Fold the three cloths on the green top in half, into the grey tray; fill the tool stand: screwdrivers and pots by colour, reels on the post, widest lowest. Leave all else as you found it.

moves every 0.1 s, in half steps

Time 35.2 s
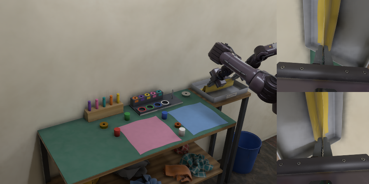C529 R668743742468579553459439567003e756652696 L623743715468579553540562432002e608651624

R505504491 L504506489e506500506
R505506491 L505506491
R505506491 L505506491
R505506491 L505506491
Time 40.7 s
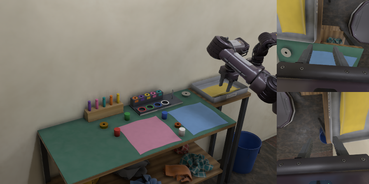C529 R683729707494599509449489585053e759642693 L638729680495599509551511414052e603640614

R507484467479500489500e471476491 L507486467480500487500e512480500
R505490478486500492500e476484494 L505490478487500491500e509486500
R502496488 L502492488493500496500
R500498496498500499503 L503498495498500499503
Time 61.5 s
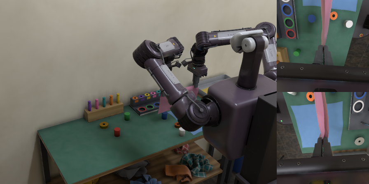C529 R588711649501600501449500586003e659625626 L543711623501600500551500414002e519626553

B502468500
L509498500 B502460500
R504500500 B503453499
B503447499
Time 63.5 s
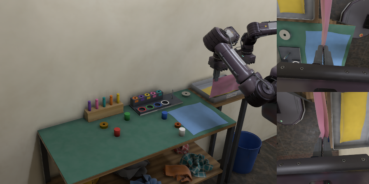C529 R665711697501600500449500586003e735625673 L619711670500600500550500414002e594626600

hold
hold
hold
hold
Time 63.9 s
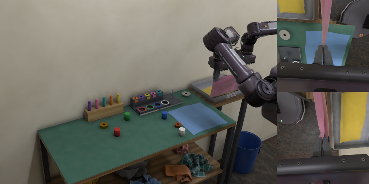C529 R665711697501600500449500586003e735625673 L620711670500600500550500414002e595626601

hold
hold
hold
hold
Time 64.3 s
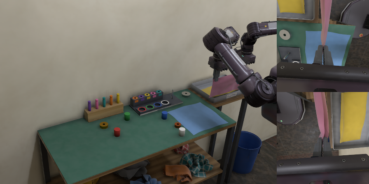C529 R665711697501600500449500586003e735625673 L620711670500600500550500414002e595626601

hold
hold
hold
hold
hold
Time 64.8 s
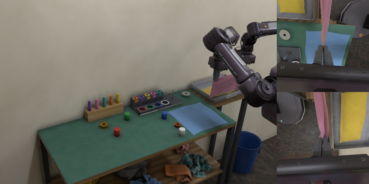C529 R665711697501600500449500586003e735625673 L620711670500600500550500414002e595626601

hold
hold
hold
R501500514504500502500 L500500513504500502500
R500502534509500505500 L498502533509500505500
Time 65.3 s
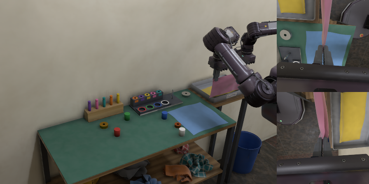C529 R665711698500600501449499586003e735626673 L620711672500600501550501414002e595626601

R497504551512500507500 L497504551514500508500
R498504563516500509500 L498504563515498510500
R497504569517500511500 L499504565517498511500
R497504569517498511500 L498502567518500510500
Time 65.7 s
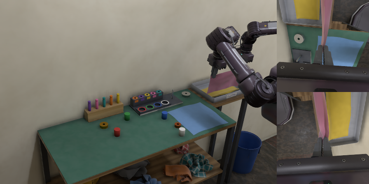C529 R664712712493599512450487585003e737628675 L619713685493599512550514415002e600627607

R496502566518498510500 L496502566518500510500
R496502566519500511500e506524515 L496502566518498510500e531512531
R496504566518500510500 L495504563518498510500e532512529
R497502569518500510500 L496504566518500510500
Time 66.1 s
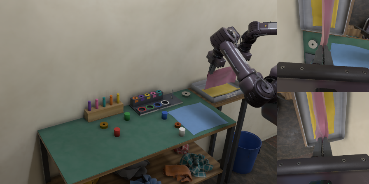C529 R663714728486596524451472582003e739632677 L618714701486596524550528418002e606630613

R496502566518500510500e507532517 L496502566519500511500
R496502566517500511500e508536518 L494502565519500511500
R496506566517500511500 L494504565519498511500
R494508565519498511500 L493508562518498510500
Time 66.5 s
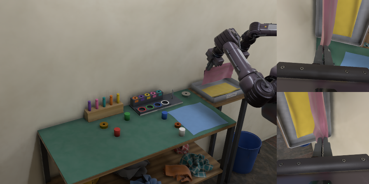C529 R662715743478591536453458578003e741638680 L617715716478591536547542423002e613634620

R493514555518498510500 L492514553517500511500
R492518544516500509500 L491520541516500509500
R490524531514500508500 L490526531514500508500e503542520
R489528521512500507500 L488528523512500507500
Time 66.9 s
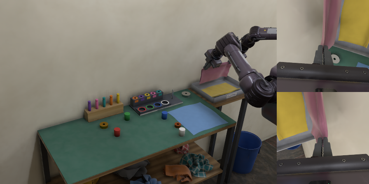C529 R660720754472584546456446572003e741643682 L615719727472584546544554428002e616641624

R489530517511500506500 L487532516511500506500
R490530515511500506500 L489532512511500506500
R492524511509500505500e494532511 L491526509507500504500
R494516506505500503500e498530508 L494516506505500503500
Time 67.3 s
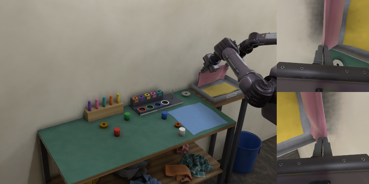C529 R658726758469580552458440568003e741648684 L613726731469580552542560432002e615646626

R497506501504500502500 L497506501
hold
hold
hold
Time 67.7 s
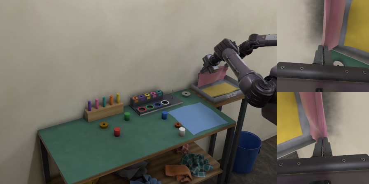C529 R658727759468579553459438567003e742650685 L613727731468579553541562433002e615647626

hold
hold
R499498497 L497498496
L496498495
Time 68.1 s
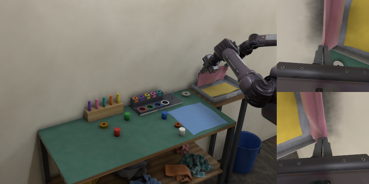C529 R658727759468579553459438567003e742650685 L612727732468579553541561433002e615647626

R497496496
L498498495
hold
hold
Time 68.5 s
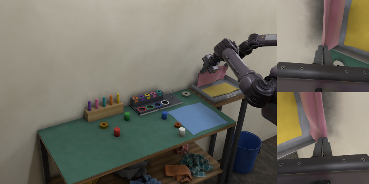C529 R657727759468579553459438567003e741650685 L612727731468579553541561433002e615647626

hold
hold
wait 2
R502500496 L500500496
R504502493 L502502492e495516504
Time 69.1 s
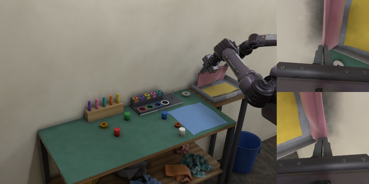C529 R658728759468579553459438567003e742650685 L613728731468579553541562433002e615647626

R505504491 L503504490e494518503
R505506491 L503506490e496514503
R504506489 L504506489e498512504
R504504489 L504506489e498512504
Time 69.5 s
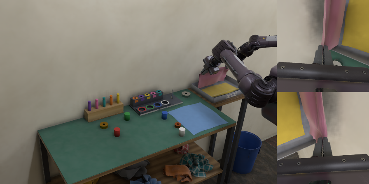C529 R659729757468579553459438567003e743650685 L613729730468579553541561433002e613649626

R506504489 L504506489
R505504491500502500500 L504504489
R505506491 L504504489
R504504489 L503504490
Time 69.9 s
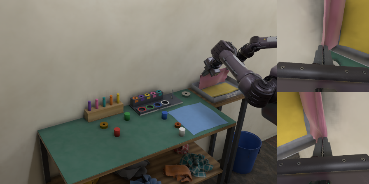C529 R660731756468579553459439568003e744651685 L615731728468579553541562433002e611649626

R504504489 L503504490
R505504491 L504504489
R505504491 L504506489
R506504489 L503506490
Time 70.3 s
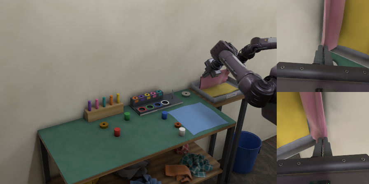C529 R661732754468579553459439568003e746651685 L616732726468579553541562433002e611649625

R506506489 L504506489
R504506489 L504504489
R504504489 L504504489
R505504491 L504504489
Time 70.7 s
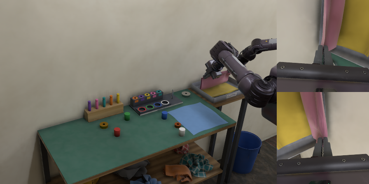C529 R662734752468579553459439568003e747652685 L617734725468579553541561433002e610650625

R505504491 L504506489
R504504489 L503506490
R504504489 L501506489
R505504491 L502506488
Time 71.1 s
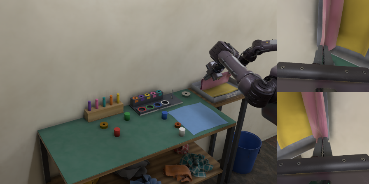C529 R663735750468579553459439568003e749652685 L618735723468579553541561433002e609650625

R505506491e506514501 L504504489
R504506489 L503504490
R504506489 L503504490
R505504491 L504506489
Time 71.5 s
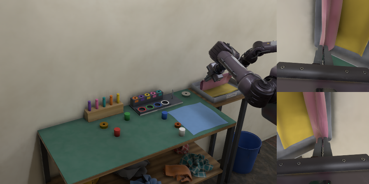C529 R664737749468579553459439568003e751654685 L619737721468579553541562433002e609650625

R506504489 L504506489
R504504489 L504506489
R503504490 L504506489
R505506491 L503506490
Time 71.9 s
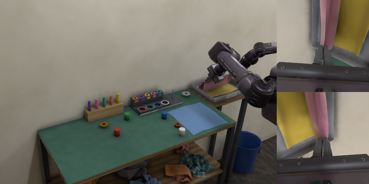C529 R665738747468579553459439568003e752654685 L620739720468579553541562433002e608651625

R505506491 L503506490
R504504489 L504506489
R504504489 L504504489
R505506491 L503504490
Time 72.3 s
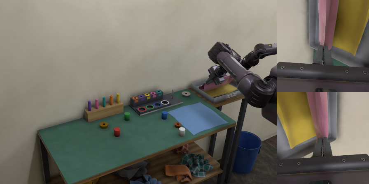C529 R666740745468579553459439568003e753655685 L621740718468579553541561433002e608651624

R505506491 L503506490
R503506490 L503506490
R503506490 L503506490
R503504490 L503506490
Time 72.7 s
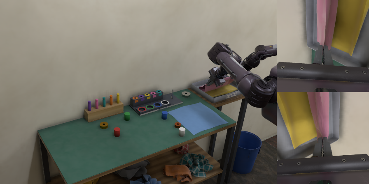C529 R667742744468579553459439568003e754656684 L622742717468579553541561433002e607652624

R505504491 L504504489
R506506489 L504504489
R504506489 L503506490
R503506490 L503506490
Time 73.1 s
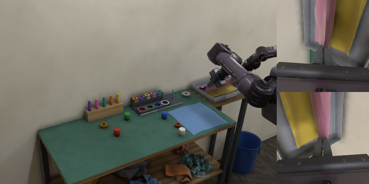C529 R668744742468579553459439568003e755656684 L623743715468579553541562433002e607652624

R505504491 L503506490
R505504491 L503506490
R503504490 L503506490
R503506490 L503506490
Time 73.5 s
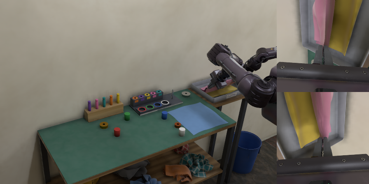C529 R669745741468579553459439568003e756657684 L624745714468579553541561433002e607653624

R505506491 L503506490
R505506491 L503506490
R503506490 L504506489
R503504490 L504506489
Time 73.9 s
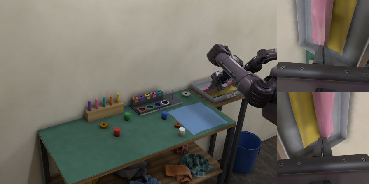C529 R670747739468579553459439568003e757658684 L625747712468579553541561433002e607653624

R503504490 L503506490
R505506491 L502506492
R505506491 L503506490
R505506491 L503506490
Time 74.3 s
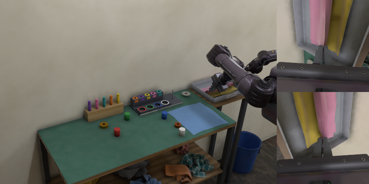C529 R671749738468579553459439568003e758658684 L626749710468579553541562433002e606654625

R503506490 L503506490
R503506490 L503506490e509500505
R505506491 L503506490e509500505
R505506491 L505504491e504506505
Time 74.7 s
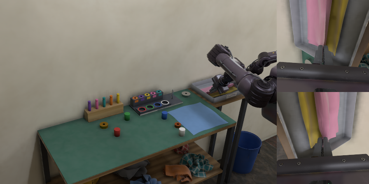C529 R672751736468579553459439568003e759659684 L627750709468579553541561433002e607654625

R503506490 L503506490
R503506490 L503506490
R505506491 L503508490
R505504491 L503506490
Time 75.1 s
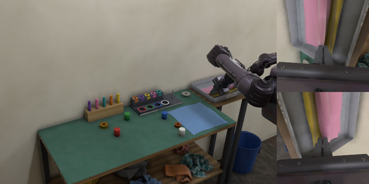C529 R672752735468579553459439568003e760660684 L627752707468579553541562433002e607655625

hold
hold
R499498497500500500519 L499498497502500501520
hold
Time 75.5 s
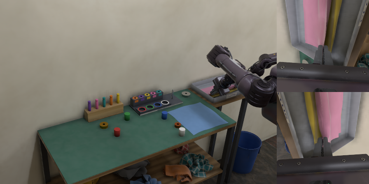C529 R673753734468579552459439568003e760660684 L628752707468578553541562433002e607655625

hold
hold
hold
hold
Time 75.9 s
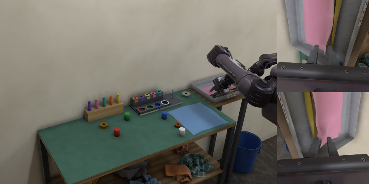C529 R673753734468579553459439568022e760660684 L628752707468578553541562433022e607655625

hold
hold
R502492492 L502494492
R505486487 L505486487
R510480482 L509480480498500499500
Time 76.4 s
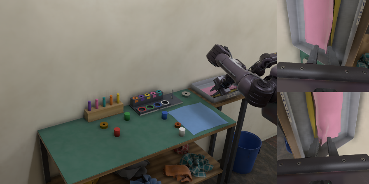C529 R673751733468579553459439568022e761660683 L628751706468578553541562433022e607654625

R511476479502498501500 L512476477
R511472479 L511472479
R511470479498500499507 L511470479498498499506
R511458476493500496500 L513460475493498496500
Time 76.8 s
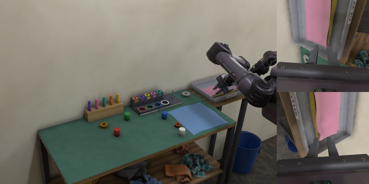C529 R677745728468579552459439568022e766658681 L631745701468580551542560432022e606651623

R512448470487500491514 L512448470486500492513e494466485
R506444464483500489500 L506446464482500490500
R494450456482500490517e474466502 L493452458482500490509
R470470447482500490500e449466511 L468470446483500489500
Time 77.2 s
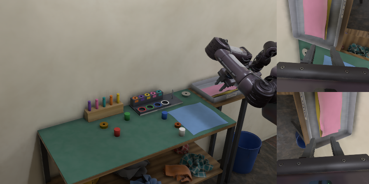C529 R677734720474587542455451574039e766651680 L632734693474588541546548425038e602643619

R446488436483500489500 L446488436485500490503
R434498432485500490500 L435500435485500490500
R433502434485502490505 L433502434484502491500
R436504433484502491500 L436502433484502491500e449498443
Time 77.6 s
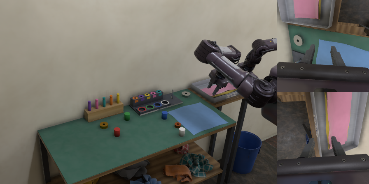C529 R662734706482593531452464580044e748647683 L617734678482593530548536420041e588642606

R436502433486500492500e409492503 L438502434484500491505
R438502434486500492500e412492498 L437502436486500492500
R438502434486500492505 L435504435486500492500
R436504433484500491500 L433504434484500491500
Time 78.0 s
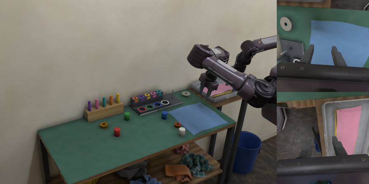C529 R648735691488597520450476583049e730645683 L603735664488597520550523417046e577642592

R435504435485500490500e408488477 L435502435484500491505
R437502436487500491500e410484469 L437502436486500492500
R439500437486500492505e418500471 L438502434486500492500
R440502435486500492500e419512469 L437500436484500491500
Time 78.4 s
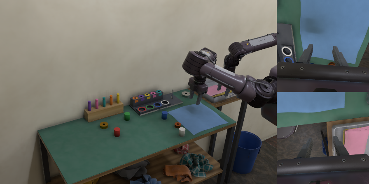C529 R635735679494599510449488585054e710644677 L590735651494599510551512415051e571644578

R441504436486500492500e418500458 L439502440484500491504
R446516441488500493500e426502455 L446516444488500493500
R454528450491500495500 L455530448491500495500
R470542463494500499500 L469542460494500499500
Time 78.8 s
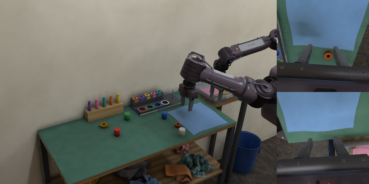C529 R623739665500600501449499586054e694646668 L577739639500600501551500414055e568648568

R484552475 L482550474
R493552487 L492550485
R496548491 L495548488
R499544493 L498544495
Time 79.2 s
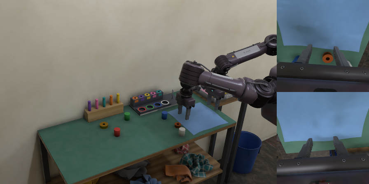C529 R619752661500600500449500586054e689653667 L574752634500600499551499414055e566653567

R500540496 L501538498e495528509
R503530499 L503530499e497522510
R504520500 L503520499
R503510499 L503508499
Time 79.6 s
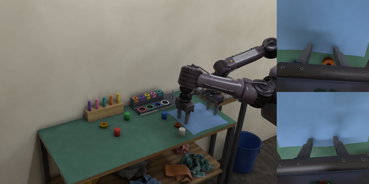C529 R619759661500600500449500586054e688658667 L574758634500600499551499414055e566657568

R503502499
hold
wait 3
R504498500 L504496500
R506498501 L505496503
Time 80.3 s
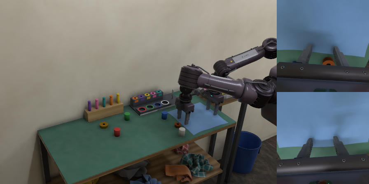C529 R619759661500600500449500586054e688658667 L574758634500600499551500414055e566657568

hold
hold
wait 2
R503500499 L504500497
R503502499 L504502497
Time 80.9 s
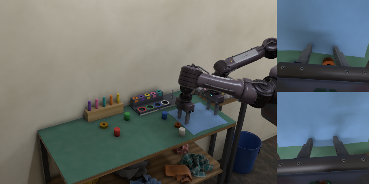C529 R620759662500600500449500586054e688658667 L574758635500600499551500414055e566657569

L503504499
R503500499 L500504500
R503502499
L503500499
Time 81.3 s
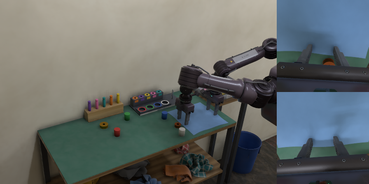C529 R620759662500600500449500586054e688659667 L574759635500600499551499414055e566657569

L504502497
R504502497 L503504499
L503504499
R503502499500500500492 L504504497500500500490
